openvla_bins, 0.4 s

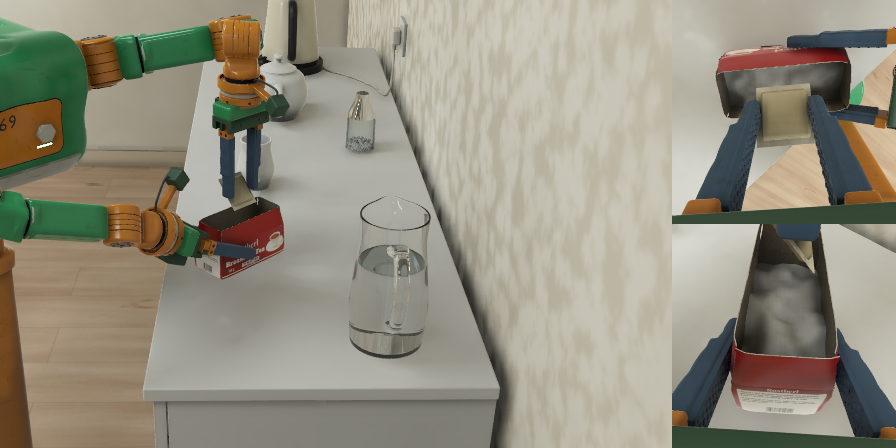R -164 32 1490, 56 13 82, 75 34 -57, 65. L -146 -59 1462, -5 89 45, -65 31 -70, 39. Camera 797, 4 -89 -44

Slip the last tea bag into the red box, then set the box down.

128 128 128 128 128 128 201 128 150 139 128 128 128 113
